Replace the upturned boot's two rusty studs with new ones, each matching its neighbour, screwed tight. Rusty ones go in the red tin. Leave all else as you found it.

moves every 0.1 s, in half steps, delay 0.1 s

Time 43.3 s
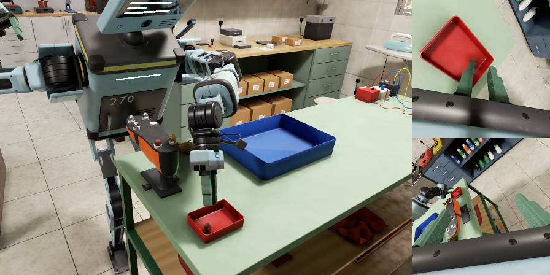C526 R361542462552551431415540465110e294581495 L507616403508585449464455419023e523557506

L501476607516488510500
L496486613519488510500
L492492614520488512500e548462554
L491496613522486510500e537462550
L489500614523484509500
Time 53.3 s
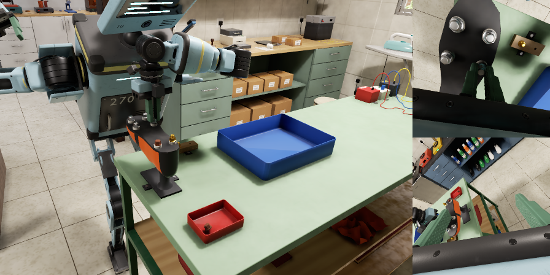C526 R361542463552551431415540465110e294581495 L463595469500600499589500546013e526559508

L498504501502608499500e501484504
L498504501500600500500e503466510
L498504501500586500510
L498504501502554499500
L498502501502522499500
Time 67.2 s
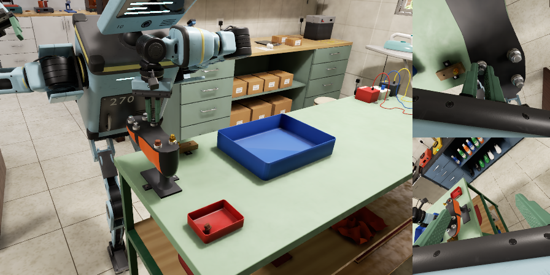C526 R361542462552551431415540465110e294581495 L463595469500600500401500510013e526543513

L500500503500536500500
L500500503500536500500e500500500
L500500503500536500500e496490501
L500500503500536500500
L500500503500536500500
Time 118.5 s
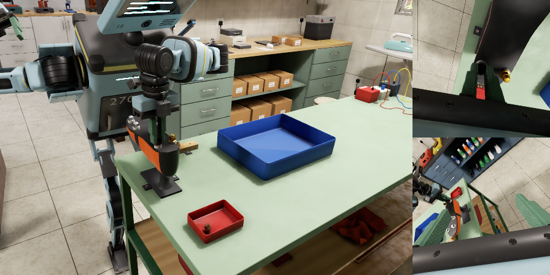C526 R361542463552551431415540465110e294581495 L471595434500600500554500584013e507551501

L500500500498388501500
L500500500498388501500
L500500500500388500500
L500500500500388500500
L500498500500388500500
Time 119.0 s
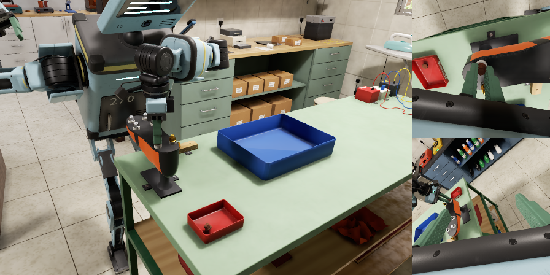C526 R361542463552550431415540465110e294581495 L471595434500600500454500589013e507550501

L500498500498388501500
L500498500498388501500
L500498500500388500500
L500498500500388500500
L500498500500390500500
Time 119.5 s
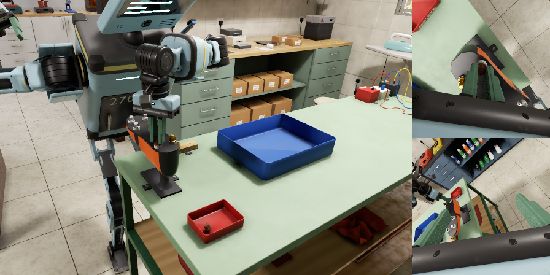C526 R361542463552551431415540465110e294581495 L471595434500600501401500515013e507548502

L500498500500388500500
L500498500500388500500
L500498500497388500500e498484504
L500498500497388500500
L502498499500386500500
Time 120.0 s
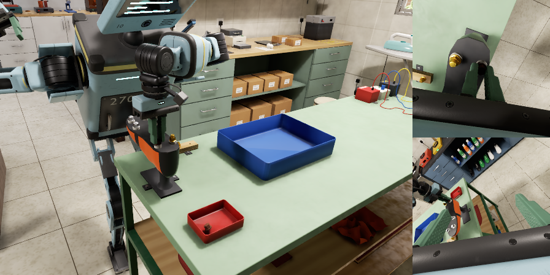C526 R361542463552551431415540465110e294581495 L471595434500600500437500423013e506545503

L502498499500386500500
L502498499498388501500e494480505
L502498499498396501500
L502494499500434500500
L500494500500476500500
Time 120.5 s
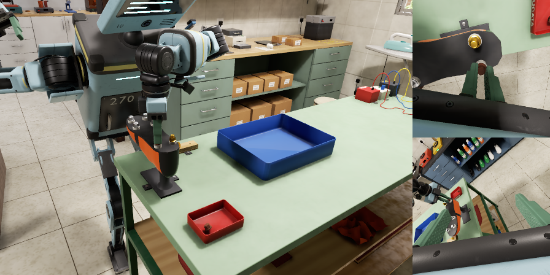C526 R361542463552550431415540465110e294581495 L471594434500600500532500405013e504541503

hold
hold
hold
hold
Le506512498
Le509520495
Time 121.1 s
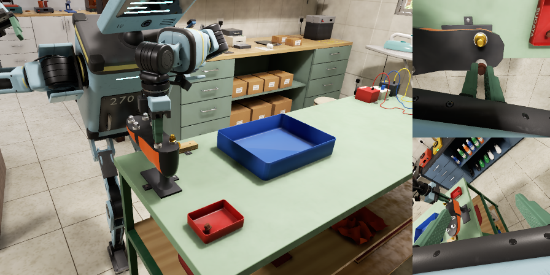C526 R361542463552550431415540465110e294581495 L471594434500600500534500406013e505542503

L500498500e508520494
L500486500e500506497
L505474496
L518468487497500500500
L535472476493500498500
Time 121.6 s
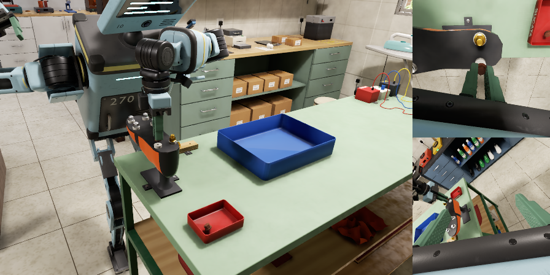C526 R361542463552550431415540465110e294581495 L473589433500600499534499406013e505543503

L559484461486500496500
L577498448480500496500
L586510440475500495500
L586520437472500495500
L583530440469500495500
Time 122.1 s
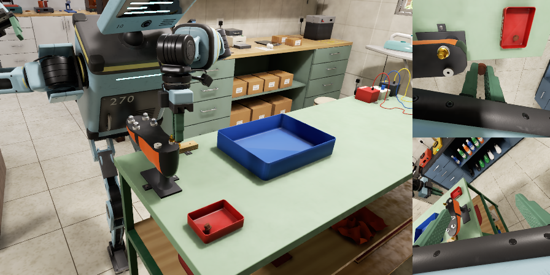C526 R361542463552551431415540465110e294581495 L490589421503599483534483407013e510545504

L578538444468500496500
L569548449469500495500
L561556454472500495500
L550564463475502495500
L541570471479502497500
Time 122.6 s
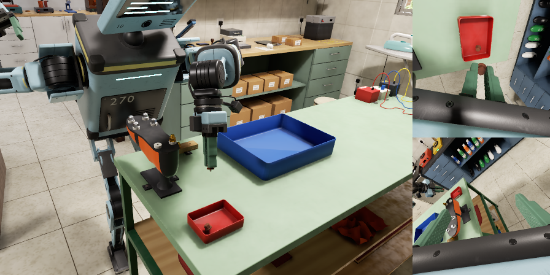C526 R361542463552550431415540465110e294581495 L509602407507590458532458415013e521554506

L527572480483500499500
L515574487486500499500
L508560494
L503542497
L500520500
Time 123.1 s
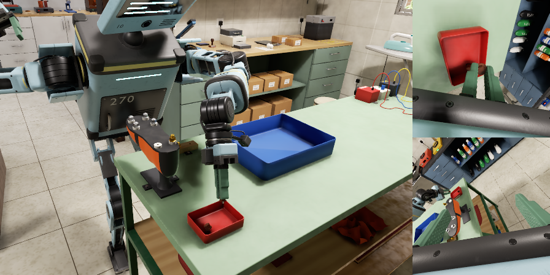C526 R361542463552550431415540465110e294581495 L515619403508584447531447421013e526563507

hold
hold
L500502500
L500512494
L502524490
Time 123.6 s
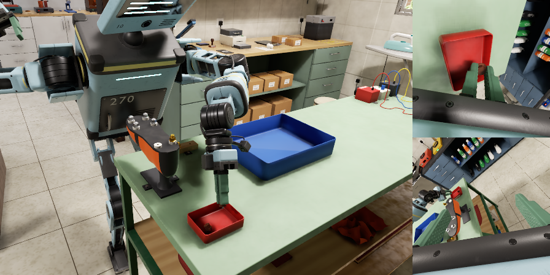C526 R361542463552550431415540465110e294581495 L515623403508585447531448421013e525565506

L501536492
L500542494
L500536497
L502526499
L500512500
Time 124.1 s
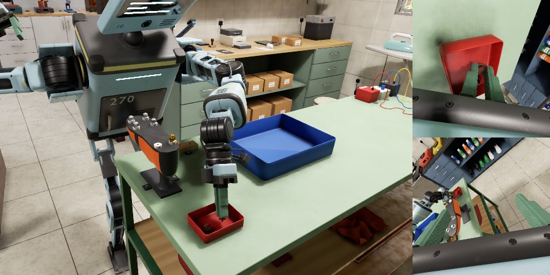C526 R361542463552551431415540465110e294581495 L515631401508585447531447421013e523570505

L500504500500500500510
hold
hold
hold
hold
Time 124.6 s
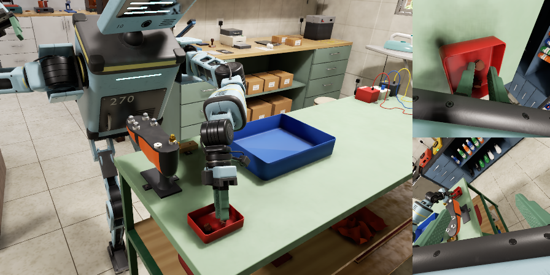C526 R361542463552551431415540465110e294581495 L515632401508585447531447421023e523571505

hold
hold
hold
hold
hold
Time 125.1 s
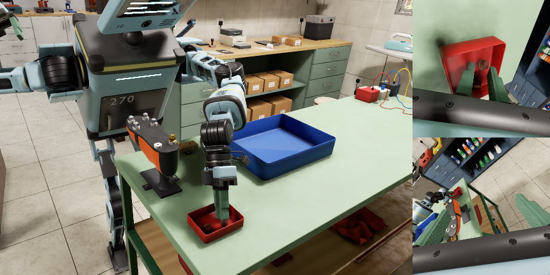C526 R361542463552550431415540465110e294581495 L515632401508585447531447421023e523571505

L500484500
L500462500
L500436503
L496422508502500499500
L494416518504502499500
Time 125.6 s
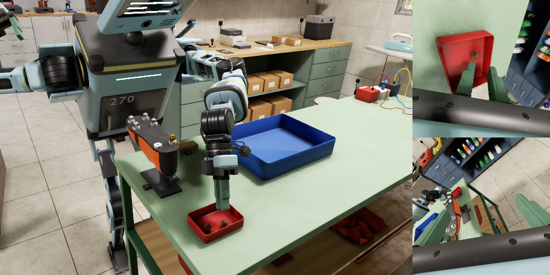C526 R361542463552550431415540465110e294581495 L515617403509585448531448421023e524564506

L489422530510504499507e507444515
L482432544513504500500
L477444559514504498500
L471458577516506500500
L467468591517508501500
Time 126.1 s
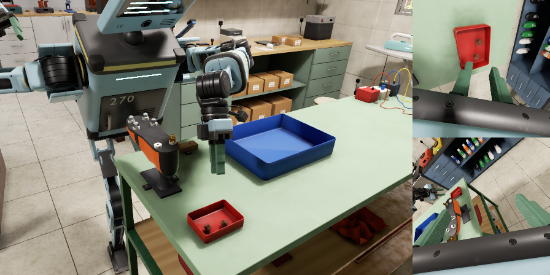C526 R361542463552551431415540465110e294581495 L510602416507590457527456414030e529550513

L465484598518508500500
L462496600520508499500
L460504602521508500500
L462510600521508500500e520478530
L460516602523510502500e519482529
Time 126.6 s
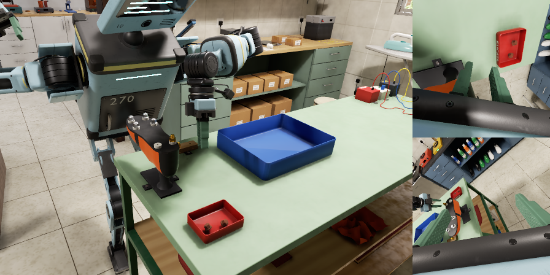C526 R361542463552550431415540465110e294581496 L500600443505596472520472406030e537542523

L462520600521510503500e516486525
L462526600521508503500e517494523
L462528598520508502500
L461530599520508502500
L462532598518508503500
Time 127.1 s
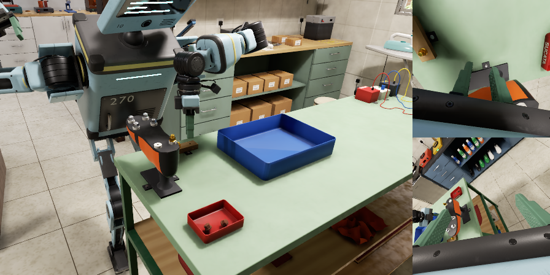C526 R361542463552550431415540465110e294581495 L489606470502599489512489401030e542540529

L462538595515508503500
L464542591514506501500
L469548581511504501500e506508500
L475550566507502502500e503510497
L484544540
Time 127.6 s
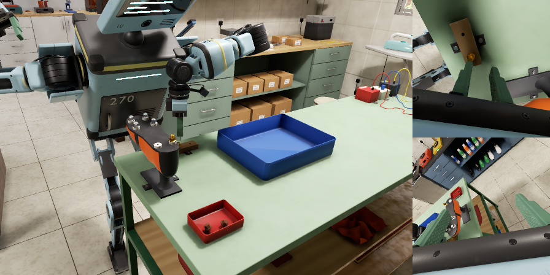C526 R361542463552550431415540465110e294581495 L480619494501600500507499400030e544542530

L493536516
L498522504
hold
hold
hold
hold
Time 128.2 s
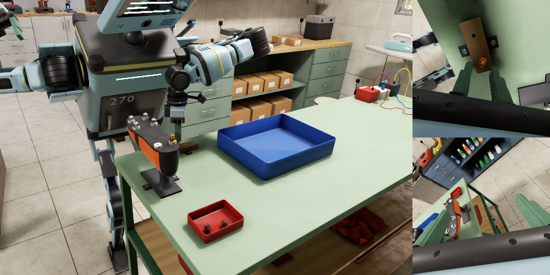C526 R361542463552550431415540465110e294581495 L479623495501600500507500400030e544544529

L500514497
L500530497500502500500
L502534499
L502528499
L500516500
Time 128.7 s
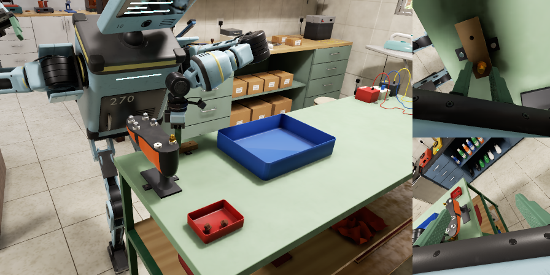C526 R361542463552551431415540465110e294581495 L480630494501600500506500400030e544548527

hold
hold
L500500500500500500470
hold
hold
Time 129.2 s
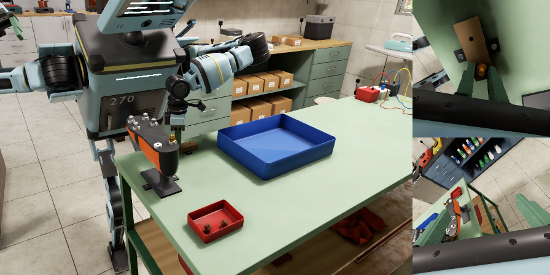C526 R361542463552550431415540465110e294581495 L480630494501600500506500400013e544549526

hold
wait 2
L500488500
L502472499
L505452493
L510434487e504464523
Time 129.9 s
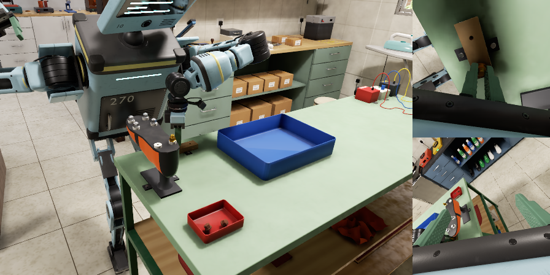C526 R361542463552550431415540465110e294581495 L480624494501600500506500400013e544546528

L516424473e501462523
L522420461e498466520
L527422448
L526428438
L523432428
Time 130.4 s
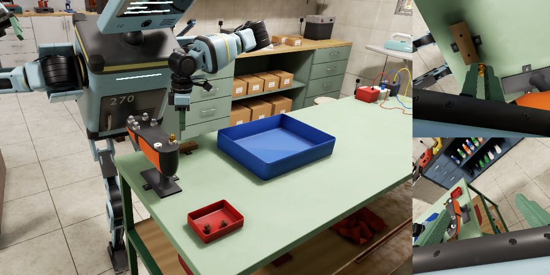C526 R361542463552550431415540465110e294581495 L485605484500600500506500400013e543538532

L517438425500500500500
L509442418
L500448413
L489454410
L479462410
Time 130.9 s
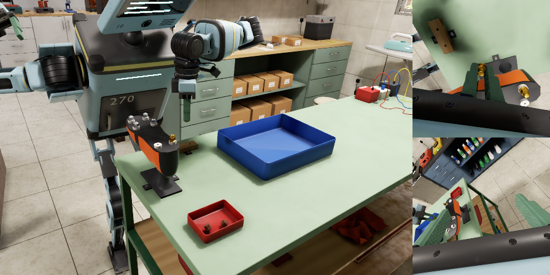C526 R361542463552551431415540465110e294581495 L488589462500600501506501400013e532535522

L467468412497500500500
L457478418
L449492425
L448506436
L454522452
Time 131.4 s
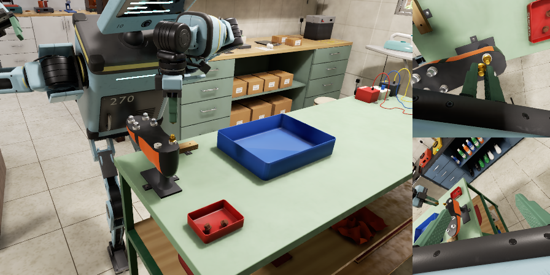C526 R361542463552551431415540465110e294581495 L478583441500600501506501400013e510538507

L464534467
L480538483
L494534492
L499522498
hold
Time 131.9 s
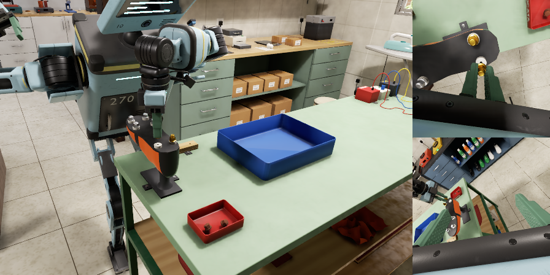C526 R361542463552551431415540465110e294581495 L471592434500600500506500400013e505543503

hold
hold
hold
L498504501
L498510501
L500512500
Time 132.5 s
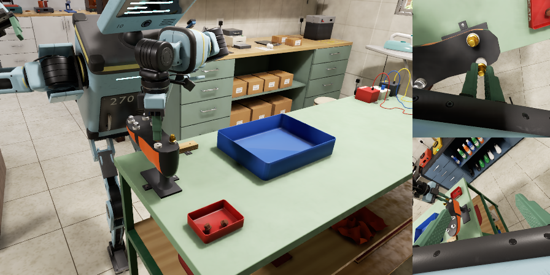C526 R361542463552550431415540465110e294581495 L471593435500600500506500400013e505543503

L500512500
L500510500
L500508500
L500506500
hold
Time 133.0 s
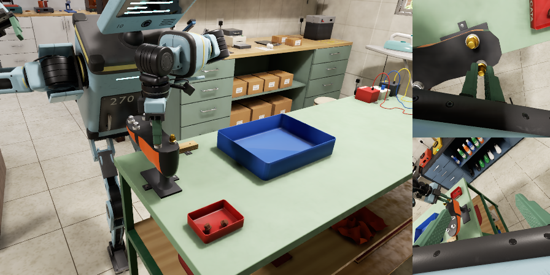C526 R361542463552550431415540465110e294581495 L471595434500600500506500400013e506544503

hold
L500502500500544500500
L500502500500588500500
L500502500500608500500
L500504500500612497500
L500504500500612497500
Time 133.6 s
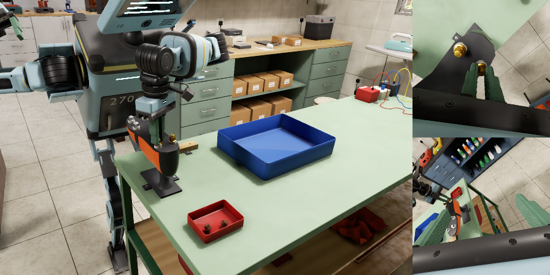C526 R361542463552550431415540465110e294581495 L471595434500600500438500422013e507547502

L498504501500612500500
L498504501500612500500e504504499
L498504501502608499500
L498504501502582499500
L498504501502554499500
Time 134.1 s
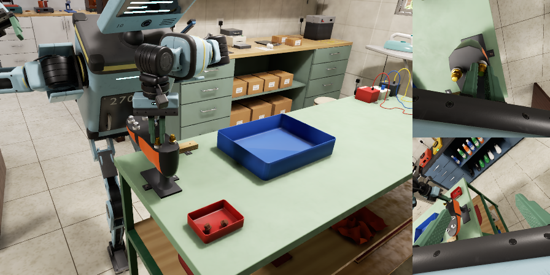C526 R361542463552550431415540465110e294581496 L471595434500600500400500504013e507548502

L498504501500542500500
L498504501501538502500
L498504501503538500500
L498504501502536499500
L498504501500536500500
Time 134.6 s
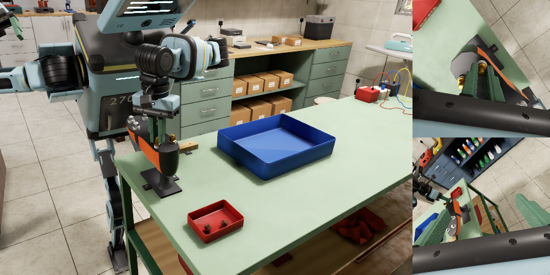C526 R361542463552550431415540465110e294581496 L471595434500600500408500540013e507549501

L498504501500538500500
L498504501500538500500
L498504501500538500500
L498504501502538499500
L498504501502544499500
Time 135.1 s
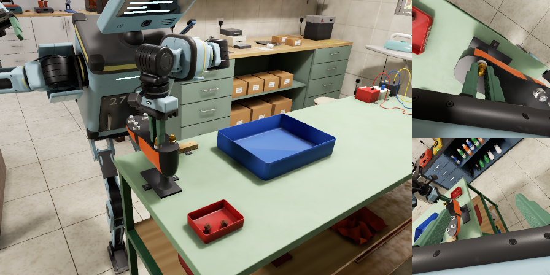C526 R361542463552550431415540465110e294581496 L471595434500600500427500569013e508550501

L498504501502568499500
L498504501500596500500
L498504501502610499500
L498504501502612499500
L498504501503614500500
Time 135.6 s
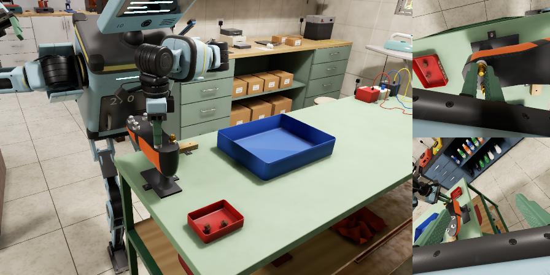C526 R361542463552550431415540465110e294581496 L471595434500600499504501600013e508552501

L498504501503612500500
L498504501502612499500
L498504501500612500500
L498504501502612499500
L498504501502612499500
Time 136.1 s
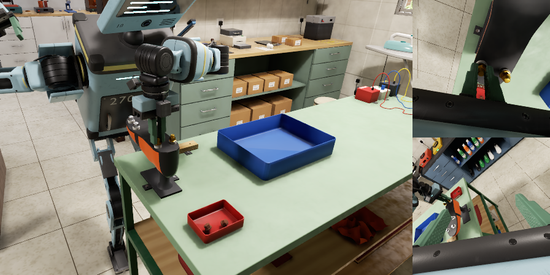C526 R361542463552550431415540465110e294581496 L471595434500600500589500546013e508554500

L498504501502610499500
L498504501502602499510
L498504501503564500500
hold
L500500500500504500500
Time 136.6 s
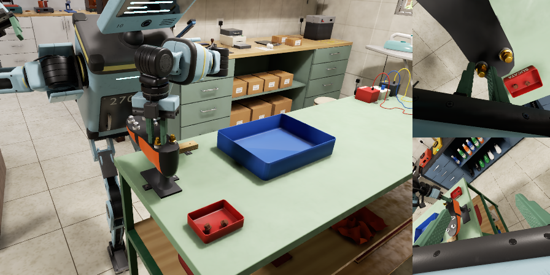C526 R361542463552550431415540465110e294581496 L471596435500600500598500479023e508555500

L500500500500494500500
L500500500500464500500
L500500500500432500500
L500498500498408501500
L500498500498394501500e503488503
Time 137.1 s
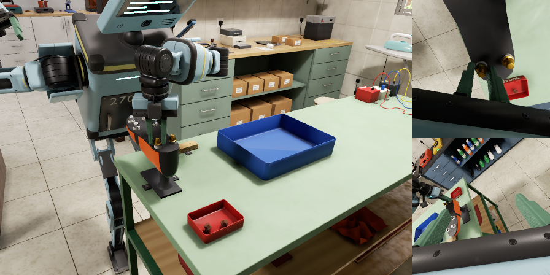C526 R361542463552550431415540465110e294581496 L471596435500600500594500533023e508555500

L500498500500390500500
L500500500500388500500
L500500500500386500500
L502500499500388500500
L500500500498388501500
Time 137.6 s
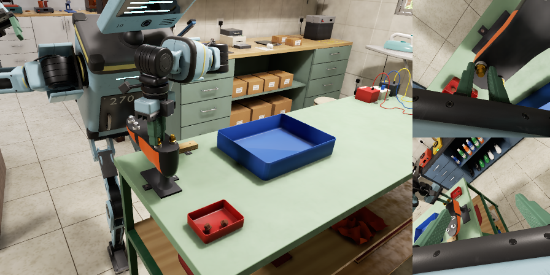C526 R361542463552550431415540465110e294581496 L471596434500600500518500598023e508553500

L500500500498388501500
L500498500500388500500
L500500500500388500500
L500500500500388500500
L501500502498392501500
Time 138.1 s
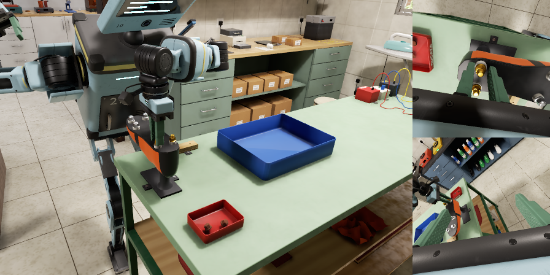C526 R361542463552550431415540465110e294581496 L471595434500600500431500573023e507551501

L500498500498418501500e500488503
L500500500500448500500
L500500500500462500500
L500500500500464500500
L500500500500464500500
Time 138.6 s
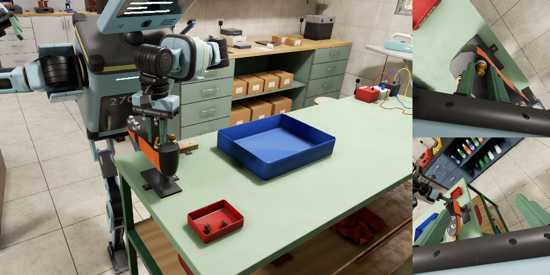C526 R361542463552550431415540465110e294581495 L471595435500600500403500523023e507549501

L500500500500464500500
L500500500500464500500
L500500500500464500500
L500500500500462500500
L500498500498464501500
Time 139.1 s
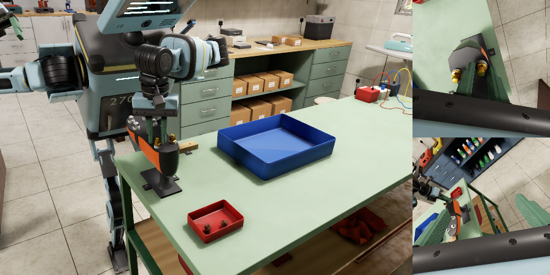C526 R361542463552551431415540465110e294581495 L471595435500600500401500488023e507549501

L500498500498464501500
L500500500500458500500
L500502500500432500500
L500500500500406500500
L500498500500392500500
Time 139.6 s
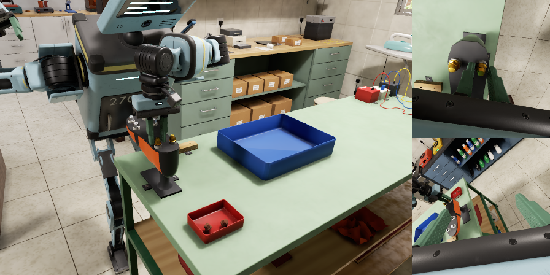C526 R361542463552550431415540465110e294581495 L471595435500600500421500439023e507547502

L500500500500390500500
L500500500498388501500e497482505
L502498499498390501500
L502498499500400500500
L500500500500416500500
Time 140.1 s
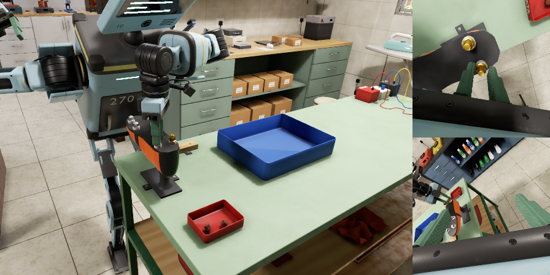C526 R361542463552551431415540465110e294581495 L471595434501600500517500401023e505544503

L498500501500450500500
L500500500
hold
L500500500500500500477
hold
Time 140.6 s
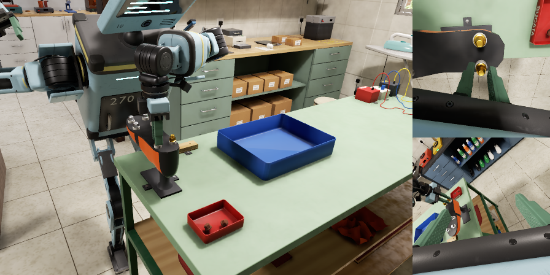C526 R361542463552550431415540465110e294581495 L471595434501600500531500405015e505543503

hold
hold
hold
hold
L500500500500534500500
L500500500500572500500
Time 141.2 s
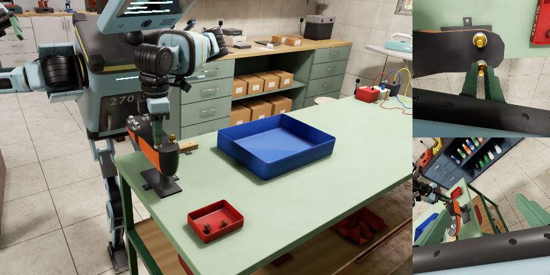C526 R361542463552551431415540465110e294581495 L471595434501600500529500404013e505543503

L500500500500594500500
L500500500500604500500
L500500500500612500500
L500500500502612499500
L500500500502612499500
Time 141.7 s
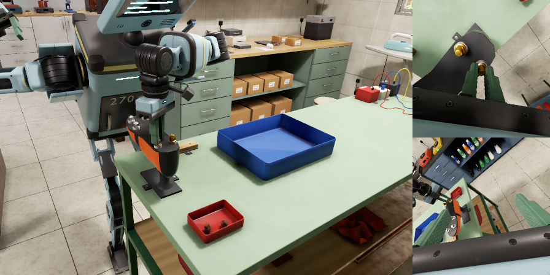C526 R361542463552551431415540465110e294581495 L471595434500600500440500420013e507547502

L498500501500612500500
L498500501500614500500
L498500501502608499500
L498500501502582499500
L498500501500554500500
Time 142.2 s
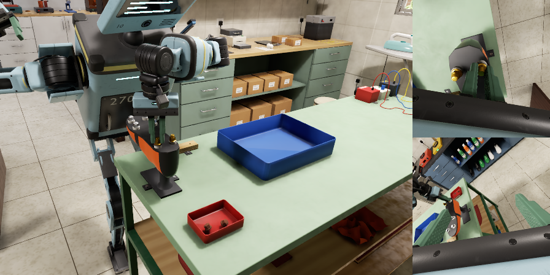C526 R361542463552551431415540465110e294581495 L471595434500600500400500508013e507549501

L498500501500540500500
L498500501500536500500
L498500501500536500500
L498502501502536499500
L498502501502536499500
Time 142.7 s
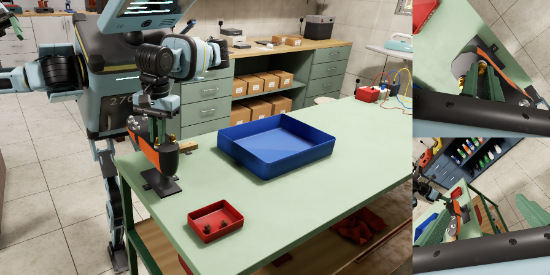C526 R361542463552551431415540465110e294581495 L471595434500600500410500544013e508550501

L498502501500536500500
L498502501500538500500
L498502501500538500500
L498502501500536500500
L498502501502542499500
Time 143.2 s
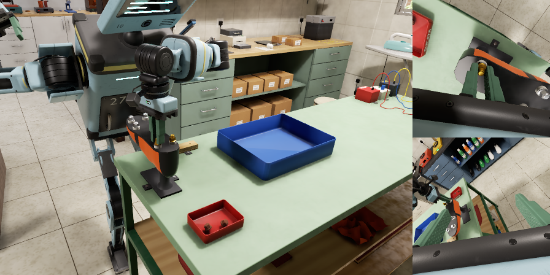C526 R361542463552551431415540465110e294581495 L471595434500600499431500572013e508551501

L498502501502568499500
L498502501502590499500
L498502501501578502500
L498502501501554502500
L498502501500538500500
